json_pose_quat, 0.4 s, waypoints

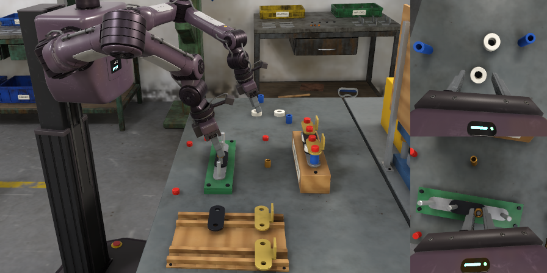R 467 -71 74, 31 14 -94, 41 -91 0, 18. L 497 418 36, 31 14 -94, 41 -91 0, 62. Base. Camera 769 -1266 684, -25 87 -41, 96 26 -4
{"right": {"position": [0.467, -0.071, 0.074], "rotation": [0.036, -0.963, -0.207, -0.168], "gripper": 0.018}, "left": {"position": [0.497, 0.418, 0.036], "rotation": [0.036, -0.963, -0.205, -0.170], "gripper": 0.062}, "base": [0.000, 0.000, 0.000]}

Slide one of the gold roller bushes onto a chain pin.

{"right": {"position": [0.467, -0.070, 0.053], "rotation": [0.037, -0.963, -0.207, -0.169], "gripper": 0.000}, "left": {"position": [0.497, 0.418, 0.018], "rotation": [0.036, -0.963, -0.205, -0.171]}}
